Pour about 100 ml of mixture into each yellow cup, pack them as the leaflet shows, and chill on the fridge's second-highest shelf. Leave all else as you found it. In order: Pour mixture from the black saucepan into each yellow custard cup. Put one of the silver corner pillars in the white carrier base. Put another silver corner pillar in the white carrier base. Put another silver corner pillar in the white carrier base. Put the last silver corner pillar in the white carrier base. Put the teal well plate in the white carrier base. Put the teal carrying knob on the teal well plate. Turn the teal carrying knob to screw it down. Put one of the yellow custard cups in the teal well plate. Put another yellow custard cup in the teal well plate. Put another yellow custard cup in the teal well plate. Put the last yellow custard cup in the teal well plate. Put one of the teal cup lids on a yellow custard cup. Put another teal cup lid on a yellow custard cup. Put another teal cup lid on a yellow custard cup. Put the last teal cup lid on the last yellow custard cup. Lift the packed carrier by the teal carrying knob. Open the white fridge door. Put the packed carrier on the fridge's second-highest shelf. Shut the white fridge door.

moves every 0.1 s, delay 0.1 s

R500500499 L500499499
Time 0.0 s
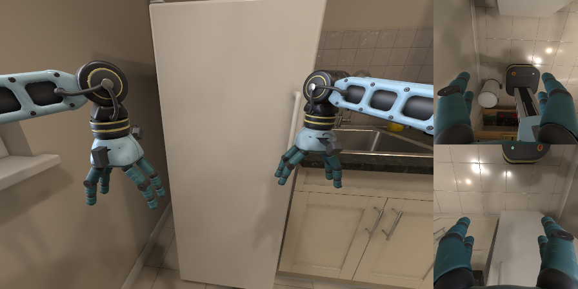C520 R559557343500600500400500509112t519434631i519566631m481566631r481434631e585518273 L454555323500600500600500491112t519566631i519434631m481434631r481566631e403517268 E505521

B501500498
B502499494
B504498487
L501500499 B507496480
B509495472
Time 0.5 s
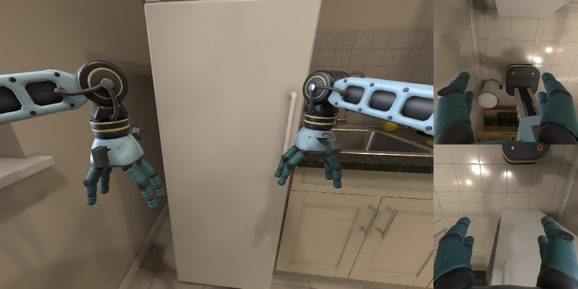C520 R559557343500600500400500509112t519434631i519566631m481566631r481434631e585518273 L454555323500600500600500491112t519566631i519434631m481434631r481566631e403517269 E505521

B511493466
B513492459
R501499498 B515491453
B517491447
B519489442
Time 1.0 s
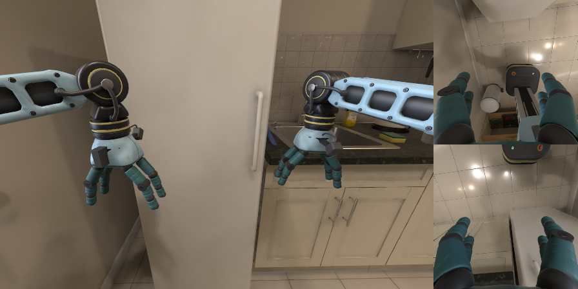C520 R559557343500600500400500509112t519434631i519566631m481566631r481434631e585518273 L454555323500600500600500491112t519566631i519434631m481434631r481566631e403517268 E505521

B521488437
B522487432
B523486427
B524485424
B525484420
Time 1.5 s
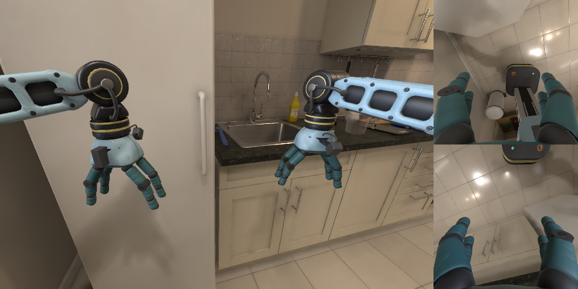C520 R559557343500600500400500509112t519434631i519566631m481566631r481434631e585518273 L454555323500600500600500491112t519566631i519434631m481434631r481566631e403517268 E505521

B526483417
B527483414
B528483413
B528482412
B528482411
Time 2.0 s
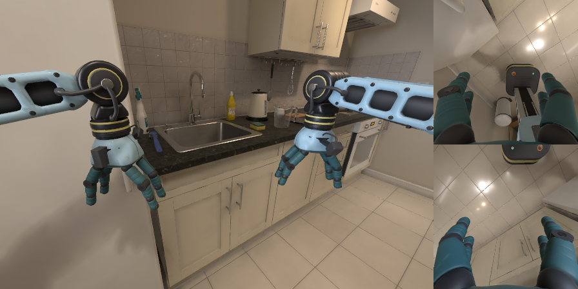C520 R559557343500600500400500509112t519434631i519566631m481566631r481434631e585518272 L454555323500600500600500491112t519566631i519434631m481434631r481566631e403517268 E505521

B528482410
B529482410
B528482411
B528483413
B527483415
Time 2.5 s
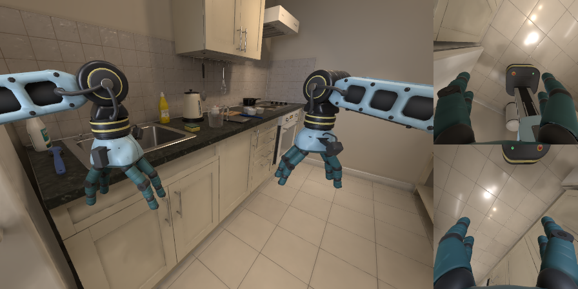C520 R559557343500600500400500509112t519434631i519566631m481566631r481434631e585518272 L454555323500600500600500491112t519566631i519434631m481434631r481566631e403517268 E505521

B526484417
B525484420
B524485424
B523486428
B522487432
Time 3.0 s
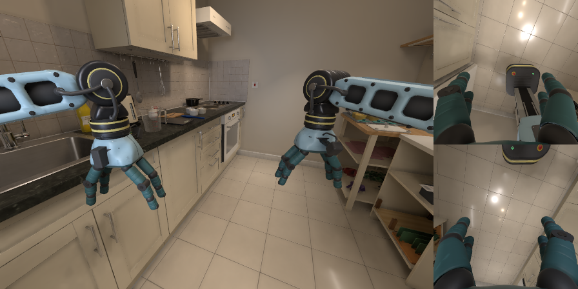C520 R559557343500600500400500509112t519434631i519566631m481566631r481434631e582518273 L454555323500600500600500491112t519566631i519434631m481434631r481566631e401517264 E505521

B521488437
B519489442
B516490448
B515491454
B513493460
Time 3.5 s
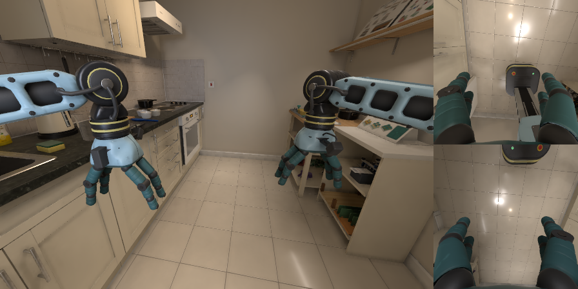C520 R559557343500600500400500509112t519434631i519566631m481566631r481434631e585518272 L454555323500600500600500491112t519566631i519434631m481434631r481566631e403517268 E505521

B511494466
B509495473
B507496480
B504498486
hold
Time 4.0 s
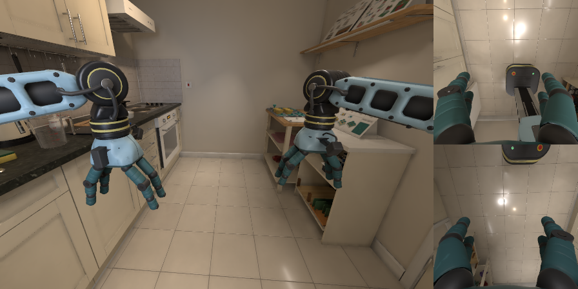C520 R559557343500600500400500509112t519434631i519566631m481566631r481434631e584518272 L454555323500600500600500491112t519566631i519434631m481434631r481566631e403517268 E505521

hold
hold
hold
hold
hold
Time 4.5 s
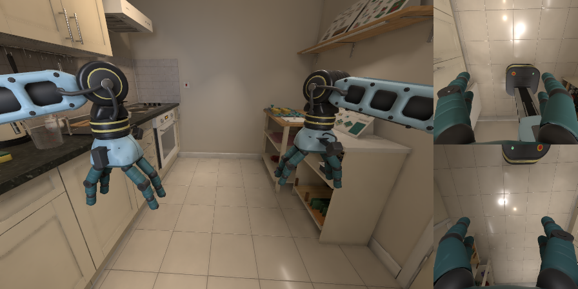C520 R559557343500600500400500509112t519434631i519566631m481566631r481434631e585518273 L454555323500600500600500491112t519566631i519434631m481434631r481566631e403517268 E505521

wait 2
R499501499500499501500
R494505500500498504500
R485512501499496508500
R474519501498493513500
R463525501497490520500
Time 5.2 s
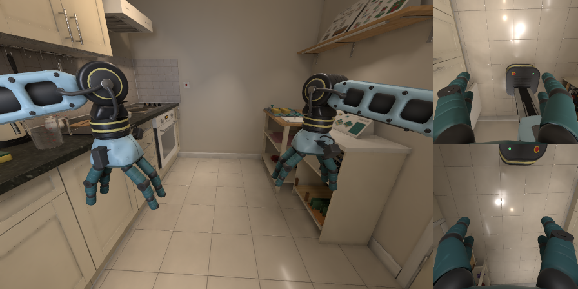C520 R554561344493600498400493505112t519434631i519566631m481566631r481434631e585520274 L454555323500600500600500491112t519566631i519434631m481434631r481566631e403517268 E505521

R454527500497488526500e512527515
R446527498497488533500e516535516
R440523496497489539500e519541516
R437514495497491545500e521547513
R439503494498494550500e523552512
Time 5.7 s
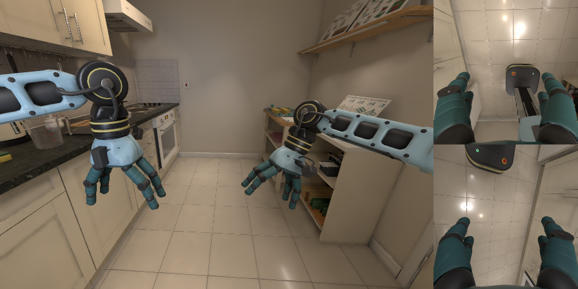C520 R533570343455589490412454491112t519434631i519566631m481566631r481434631e590530279 L454555323500600500600500491112t519566631i519434631m481434631r481566631e403517268 E505521

R447490497498499555500e525558507
R461477502498505558500e526562503
R476468507500509558500e526566496
R483469506508509553500e521568493 Le501500502
R485474502520509547500e514569491
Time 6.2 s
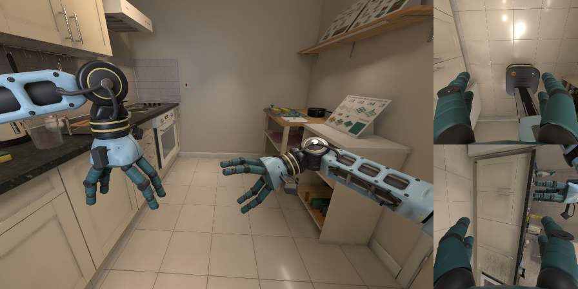C520 R512561344403524492476403491112t519434631i519566631m481566631r481434631e601558281 L454555323500600500600500491112t519566631i519434631m481434631r481566631e403517268 E505521

R489478498528511542500e508569488
R495490491526513535500e505572481
R501510480516512528500e505571473
R503526469506509523500e505568465
R505533462500507519500e504564457
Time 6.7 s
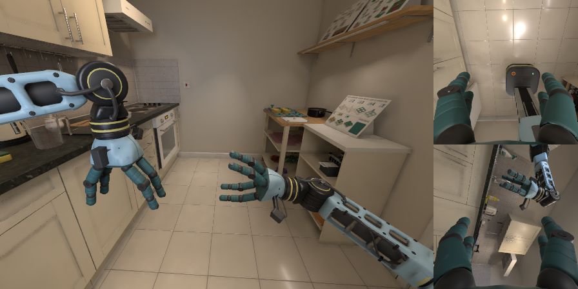C520 R509559339403477508519409463112t519434631i519566631m481566631r481434631e605587272 L454555323500600500600500491112t519566631i519434631m481434631r481566631e403517268 E505521

R507532460498508517500e502559452
R507530468496513515500e497554449
R504530489492524515500e487554449
R506535512487536512500e475554449
R515543526481544509500e467551447
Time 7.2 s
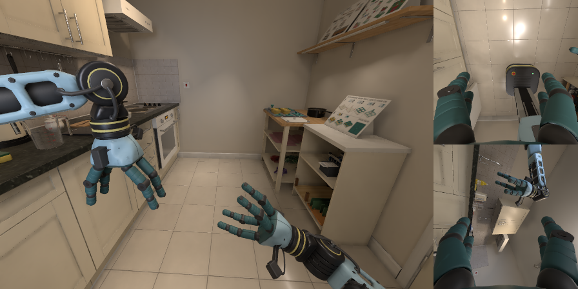C520 R512572331416458535529412464112t519434631i519566631m481566631r481434631e603610252 L454555323500600500600500491112t519566631i519434631m481434631r481566631e403517269 E505521

R528552527476547505500
R541561520472546501500
R549568509469544497500
R555572499467541495500e466520439
R556573488467537493500e466514441
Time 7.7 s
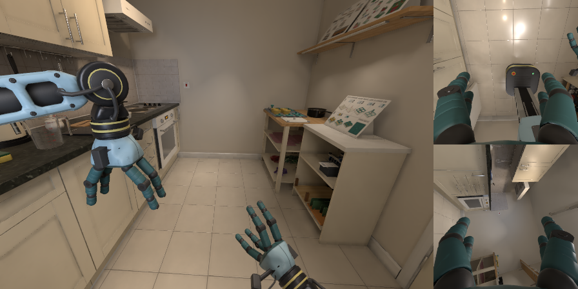C520 R527595341454479586514402483112t519434631i519566631m481566631r481434631e592623232 L454556323500600500600500491112t519566631i519434631m481434631r481566631e403517269 E505521

R555570479468532492500e467508445
R551565471469527492500e471502451
R546558467472523493500e474499458
R539549466475519494500e478497465
R531539469479516495500e481497473
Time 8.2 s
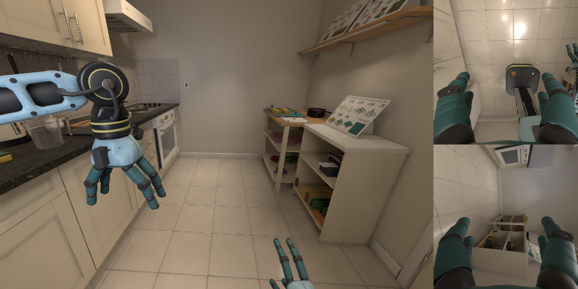C520 R551626330496527596504404527112t519434631i519566631m481566631r481434631e579625206 L454555323500600500600500491112t519566631i519434631m481434631r481566631e403517269 E505521

R523528475484512496500e485497481
R515519483489508497500e489498488
R508510490e493499494
R504504496497502499500
hold
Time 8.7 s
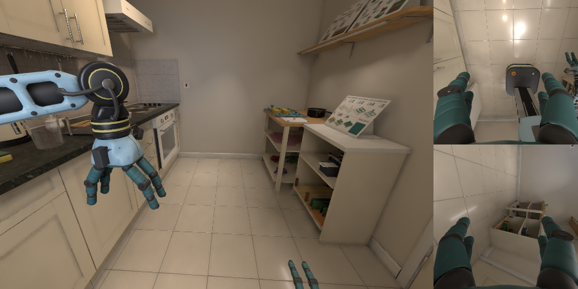C520 R558635322508542591504409542112t519434631i519566631m481566631r481434631e576624200 L454555323500600500600500491112t519566631i519434631m481434631r481566631e403517269 E505521

R500499500
hold
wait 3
R501499499
hold
hold
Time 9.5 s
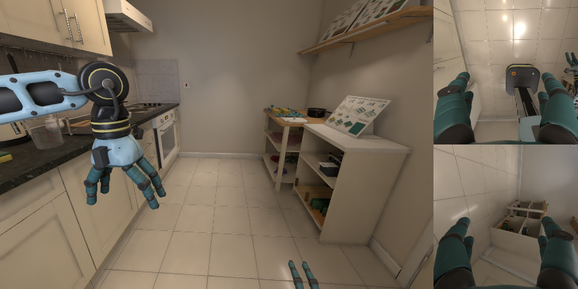C520 R558635322508542590504409542112t519434631i519566631m481566631r481434631e575624201 L454555323500600500600500491112t519566631i519434631m481434631r481566631e403517269 E505521

R500499499
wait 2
R500500499
L502501500
L506505501500500498500
L513511502499499497500
L520518502498499495500
L527525503497498493500e503510517
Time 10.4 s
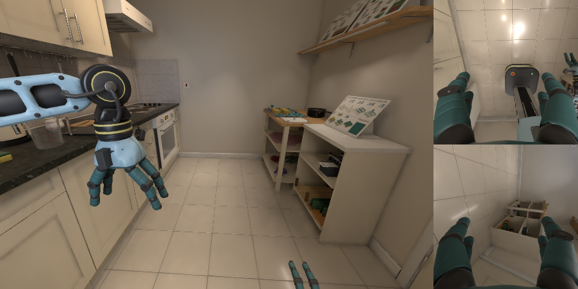C520 R558635322508542590504409542112t519434631i519566631m481566631r481434631e575624201 L457558324502600499600498492112t519566631i519434631m481434631r481566631e404517271 E505521

L534531502496498490500e503515521
L540537500494496488500e503520524
L546542496491494486500e503523525
L550544491487491483500e503528527
L552546484482488481500e501534527
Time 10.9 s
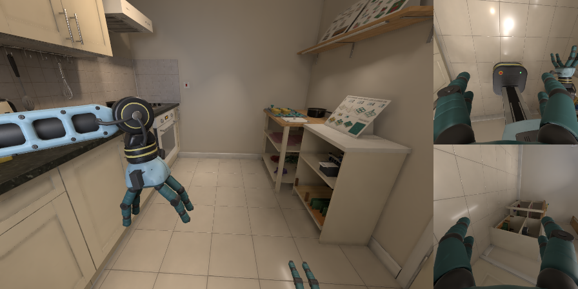C520 R558635322508542590504409542112t519434631i519566631m481566631r481434631e575624200 L473572324517598491598483498112t519566631i519434631m481434631r481566631e406525281 E505521

L551545477476483479500e498541526
L548542471468478479500e495547523
L542536466458472480500e491554519
L535530465448467483500e488559513
L527523468438464486500e483563505
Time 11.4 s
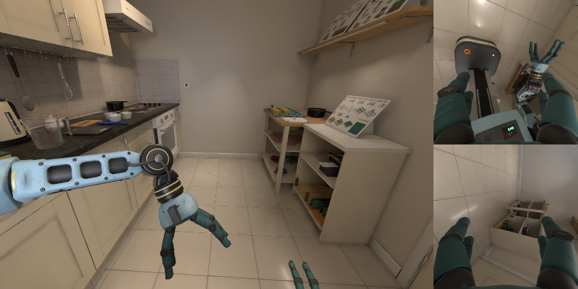C520 R558635322508542590504409542112t519434631i519566631m481566631r481434631e575624200 L493589315546582466588464532112t519566631i519434631m481434631r481566631e405540289 E505521

L520518475430462489500e482565498
L512515484424462492500e481565490
L505516494419462495500e480563482
L498520504415464498500e479560474
L490527512412466499500e480556468
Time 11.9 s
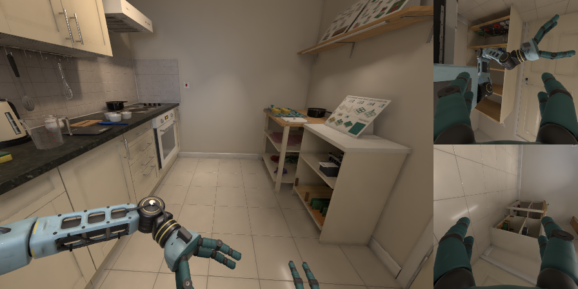C520 R558634322508542590504409542112t519434631i519566631m481566631r481434631e576624200 L502596304584516449545529584112t519566631i519434631m481434631r481566631e396570286 E505521

L485535517410470500500e482551463
L485540519409474499500e485545462
L494538518410480498500e492543465
L509528516413487495500e501545469
L524512517416494489500e511550471
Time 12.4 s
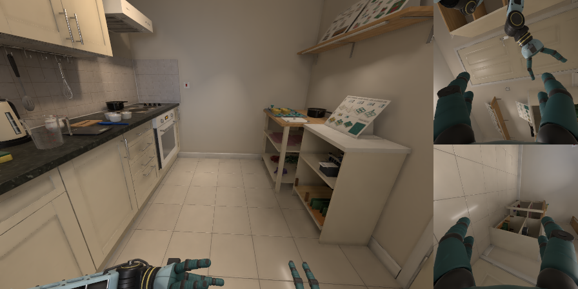C520 R558635322508542590504409542112t519434631i519566631m481566631r481434631e576624200 L499608312597477491524596514112t519566631i519434631m481434631r481566631e392587274 E505521

L530496521420497483500e519554470
L525486527423497477500e524555465
L514487532428493475500e526553458
L502497533434488478500e528549449
L492512529442482485500e530544442
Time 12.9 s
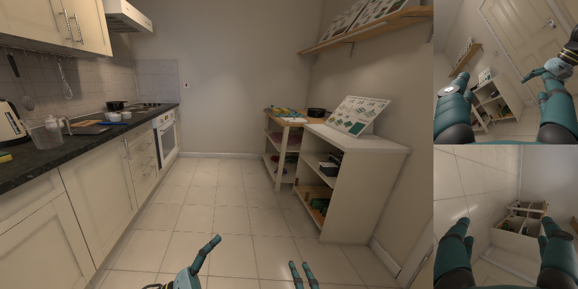C520 R558635322508542590504409542112t519434631i519566631m481566631r481434631e575624201 L508608324588468536546535418112t519566631i519434631m481434631r481566631e401612258 E505521

L483524523453476495500e530537438
L475532517463472505500e529529439
L467535511472470512500e528521443
L458534508477469515500e526515448
L450531505480469516500e524510453
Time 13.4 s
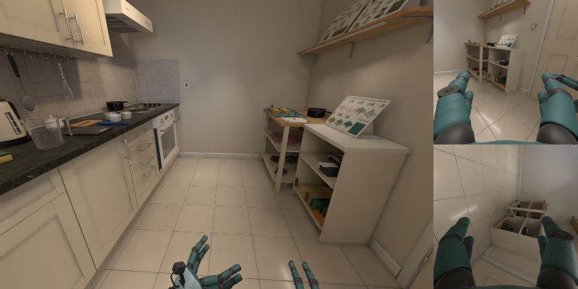C520 R558635322508542590504409542112t519434631i519566631m481566631r481434631e575624201 L500619334567501574574487434112t519566631i519434631m481434631r481566631e412623235 E505521

L446527501482470516500e522506458
L445524497484472515500e521503463
L446520493486474513500e519501468
L450516491488476511500e516500473
L456512490490479509500
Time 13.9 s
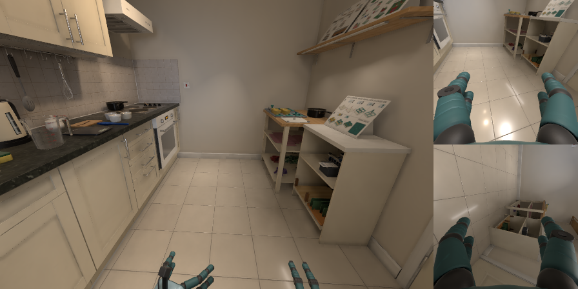C520 R558635322508542590504409542112t519434631i519566631m481566631r481434631e575624201 L476631334530532590595493471112t519566631i519434631m481434631r481566631e419624220 E505521

L464509491492483507500
L474506493494488505500
L484504495497492504500
L493501498498496502500
hold
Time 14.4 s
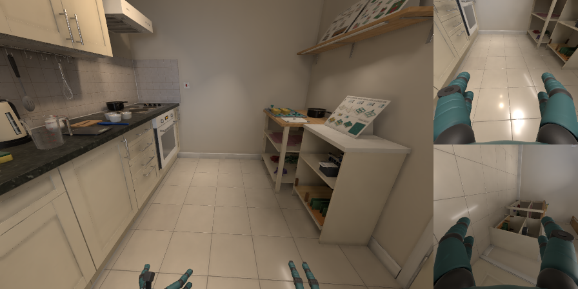C520 R558635322508542590504409542112t519434631i519566631m481566631r481434631e575624201 L464635331509542590600500490112t519566631i519434631m481434631r481566631e422624215 E505521

hold
hold
hold
R500497500 L500497499
R500492500e500493500 L500493499e497492500
R500486500e500486500 L500486499e497485500
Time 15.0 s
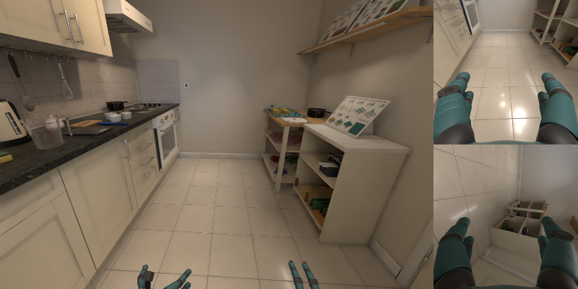C520 R558634323508542590504409542112t519434631i519566631m481566631r481434631e575624201 L463634331508543590600500491112t519566631i519434631m481434631r481566631e423624215 E505521

R500479499e500478499 L500479500e498477500
R500473499e500475500 L500473500e500475500
R500467499e501474501 L500467500e500474501
R500468500e501474501 L500468499e500474501
R500470500e500474501 L500470499e499474500
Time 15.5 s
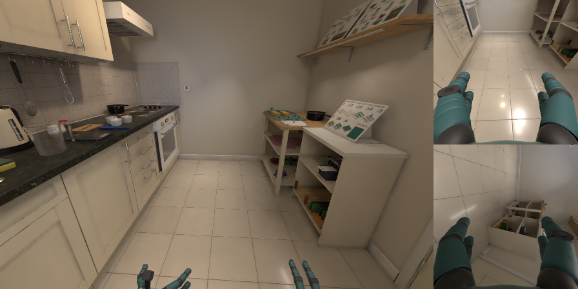C520 R558633322508542590504409542112t519434631i519566631m481566631r481434631e576624201 L463633331508543590600500491112t519566631i519434631m481434631r481566631e422624216 E505521

R500473500e500474500 L500473500e499473500
R500473499e500473499 L500473500e500473500
R500473499e500473499 L500473500e500473500
R500474499e500473499 L500474499e500473499
R500474500e500473500 L500474499e500473499
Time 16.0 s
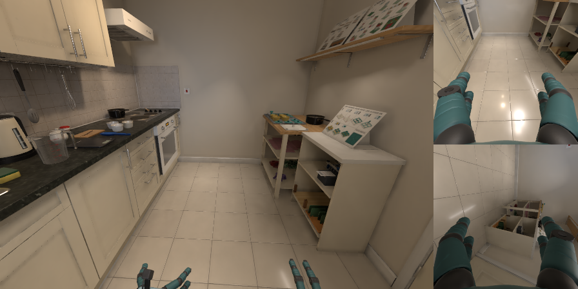C520 R558633322508542590504409542112t519434631i519566631m481566631r481434631e576624201 L463633331508543590600500491112t519566631i519434631m481434631r481566631e422624216 E505521

R500474500e500473500 L500474499e500473499
R500472500e500473500 L500472500e500473500
R500472499e500473500 L500471500e500473500
R500472499e500473500 L500472500e500473500
R500474499e500473499 L500474499e500473499
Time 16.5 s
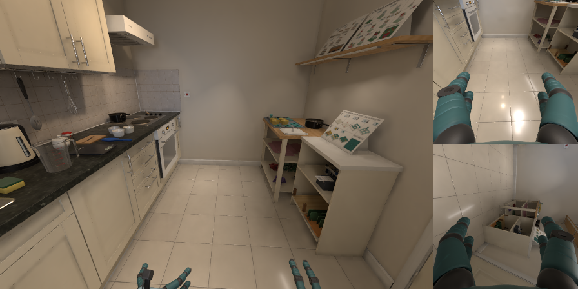C520 R558633322508542590504409542112t519434631i519566631m481566631r481434631e576624201 L463633331508543590600500491112t519566631i519434631m481434631r481566631e422624216 E505521

R500473500e500473500 L500474499e500473499
R500475500e499473499 L500475499e500473499
R500478500e499473499 L500478500e500473498
R500485499e499479498 L500485500e500479498
hold
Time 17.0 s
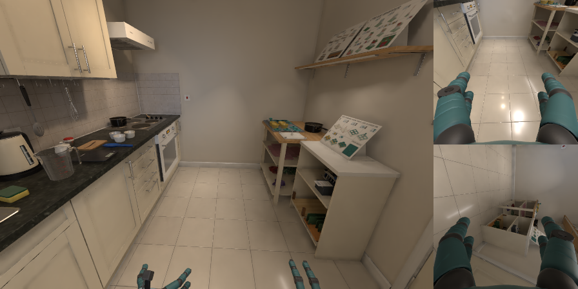C520 R558634323508542590504409542112t519434631i519566631m481566631r481434631e575626201 L463634331508543590600500491112t519566631i519434631m481434631r481566631e422625216 E505521

hold
hold
hold
E496509
E488530
E480551
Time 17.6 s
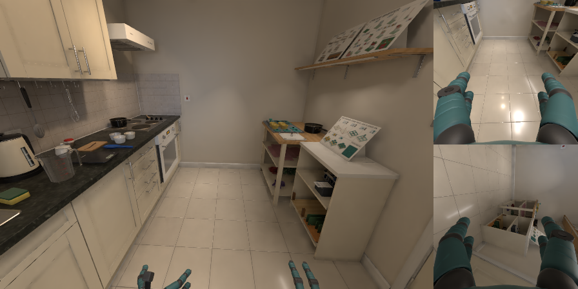C521 R557634323508542590503409542112t519434631i519566631m481566631r481434631e575624201 L463634331508543590600500492112t519566631i519434631m481434631r481566631e422624215 E505521

E478558
E484543
hold
hold
hold
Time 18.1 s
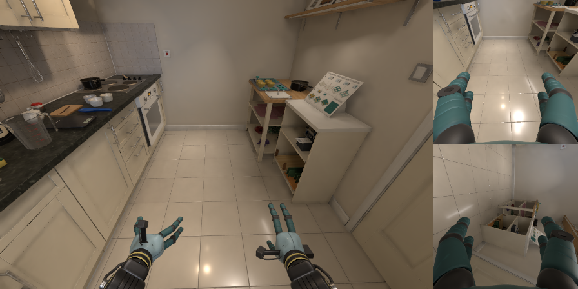C534 R549629328500542591500409542112t519434631i519566631m481566631r481434631e577619209 L454630328500543590600500500112t519566631i519434631m481434631r481566631e423619210 E500534

hold
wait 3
B502500500
B505501500
B509501500
B513502500
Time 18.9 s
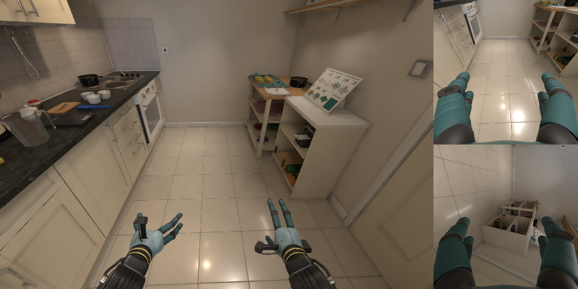C534 R549629329500542591500409542112t519434631i519566631m481566631r481434631e577619210 L454629328500542591600500500112t519566631i519434631m481434631r481566631e423619210 E500534

B517503499
B521503499
B525503499
B529504500
B532505500
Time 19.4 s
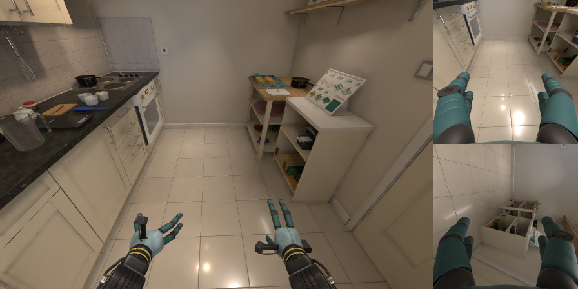C534 R549629329500542591500409542112t519434631i519566631m481566631r481434631e577619211 L454629328500542591600500500112t519566631i519434631m481434631r481566631e423619212 E500534

B536505500
B539506499
B543506499
B546507499
B549507499
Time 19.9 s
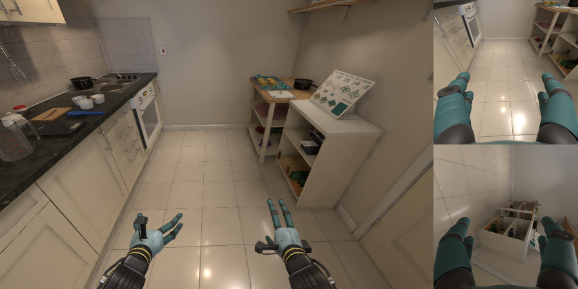C534 R549629329500542591500409542112t519434631i519566631m481566631r481434631e577619212 L454629328500542591600500500112t519566631i519434631m481434631r481566631e423619212 E500534

B552508499
B555508499
B558508499
B560508498
B562509498
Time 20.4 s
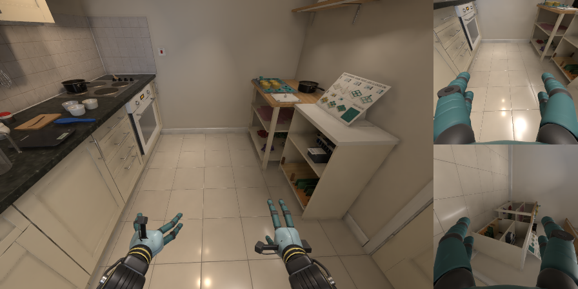C534 R549629329500542591500409542112t519434631i519566631m481566631r481434631e578619209 L454629328500543591600500500112t519566631i519434631m481434631r481566631e423619210 E500534

B565510499
B567510499
B569510499
B571510499
B573510499
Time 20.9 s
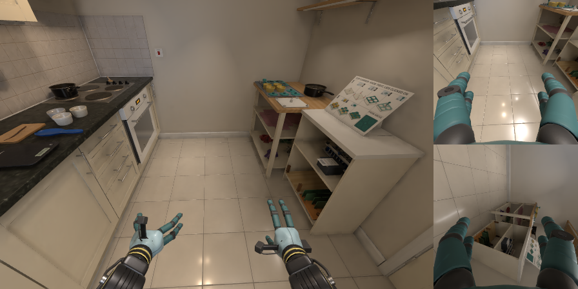C534 R549629329500542591500409542112t519434631i519566631m481566631r481434631e577619213 L454629328500543590600500500112t519566631i519434631m481434631r481566631e423619213 E500534

B574510498
B575511498
B576511498
B577511499
B577511499
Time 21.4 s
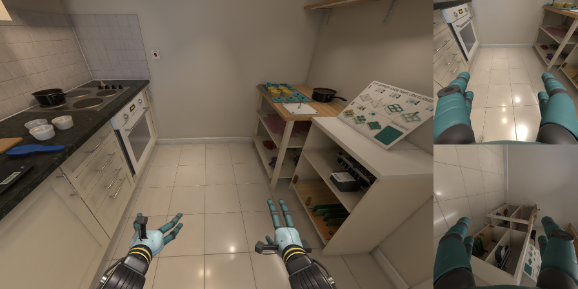C534 R549629329500542591500409542112t519434631i519566631m481566631r481434631e577619213 L454629328500543590600500500112t519566631i519434631m481434631r481566631e423619214 E500534

B578512498
B578512498
B578511498
B578511499
L500499499 B577511499
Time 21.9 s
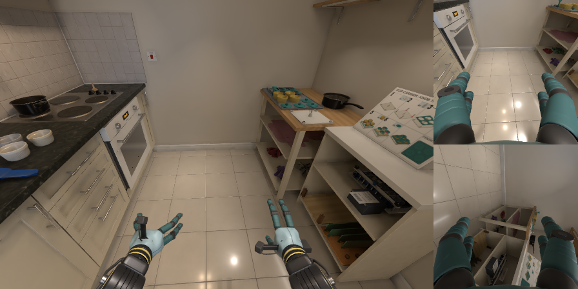C534 R549629329500542591500409542112t519434631i519566631m481566631r481434631e577619213 L454629328500543590600500500112t519566631i519434631m481434631r481566631e423619214 E500534

B577511499
B576511498
B575511498
B574511498
B573510499
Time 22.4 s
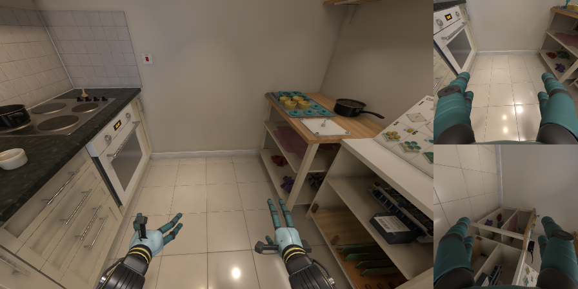C534 R549629329500542591500409542112t519434631i519566631m481566631r481434631e577619213 L454629328500543590600500500112t519566631i519434631m481434631r481566631e423618213 E500534

B571510499
B569510499
R500499499 B567510498
B565509499
B563509499
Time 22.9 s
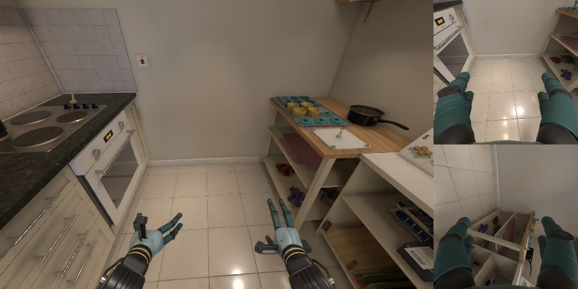C534 R549629329500542591500409542112t519434631i519566631m481566631r481434631e577619212 L454629328500543590600500500112t519566631i519434631m481434631r481566631e423618213 E500534

B560509499
B558509498
B555508499
B552507499
B549507499
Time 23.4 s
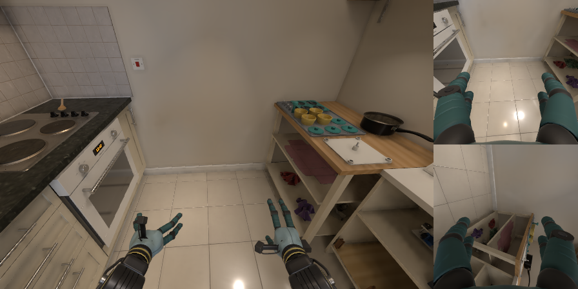C534 R549629329500542591500409542112t519434631i519566631m481566631r481434631e577619211 L454629328500543590600500500112t519566631i519434631m481434631r481566631e423618212 E500534

B546507499
B543506499
B539505499
B536505499
B532505500
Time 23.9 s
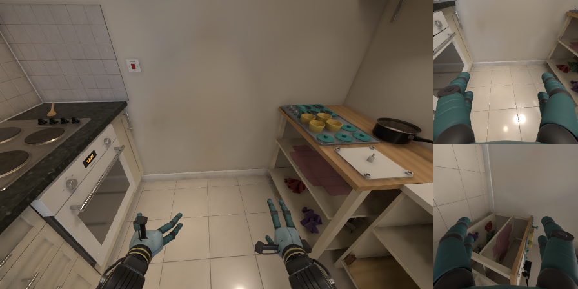C534 R549629328500543591500409543112t519434631i519566631m481566631r481434631e577619210 L454629328500543590600500500112t519566631i519434631m481434631r481566631e423618211 E500534

B529504500
B525504500
B521503499
B517503499
B513502500
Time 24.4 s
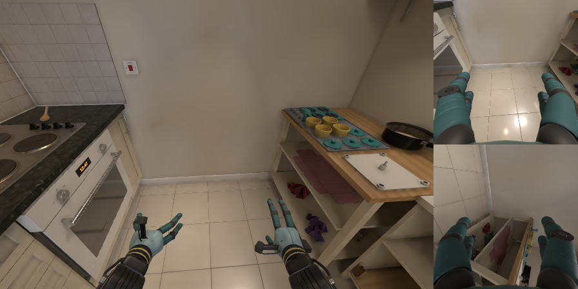C534 R549629328500542591500409542112t519434631i519566631m481566631r481434631e577619209 L454629328500543590600500500112t519566631i519434631m481434631r481566631e423618210 E500534

B509501500
B505500500
B503501499
B503503496
B506507492
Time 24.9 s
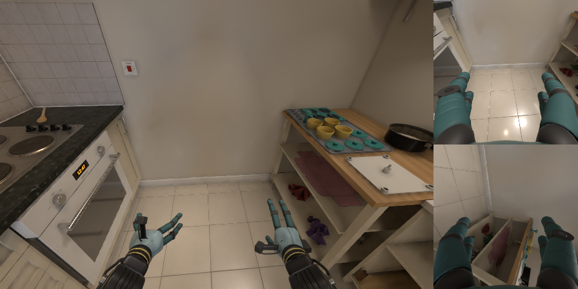C534 R549629329500542591500409542112t519434631i519566631m481566631r481434631e577619209 L454629328500543590600500500112t519566631i519434631m481434631r481566631e423618210 E500534

B510511486
B514515481
B517519475
B521523470
B525526465
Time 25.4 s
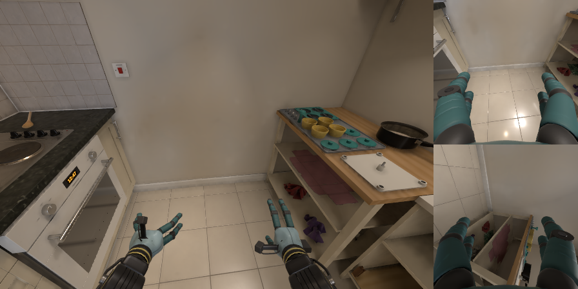C534 R549629329500542591500409542112t519434631i519566631m481566631r481434631e577619209 L454629328500543590600500500112t519566631i519434631m481434631r481566631e423619210 E500534

B529529461
B532533456
B535536452
B538539448
B541541444
